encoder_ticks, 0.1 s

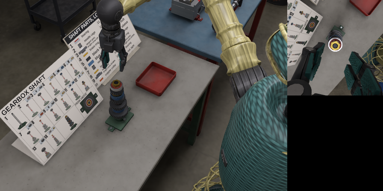R joints 157 64 42 120 119 91 153, 559 -363 370, 1 1 -100, -95 32 0, 54. Torso joints 581. Base. Camera 525 509 1223, -6 -63 -77, -100 9 0
3834,2774,2528,3409,3401,3084,3793,54,581,0,0,2048

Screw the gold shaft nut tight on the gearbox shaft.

done
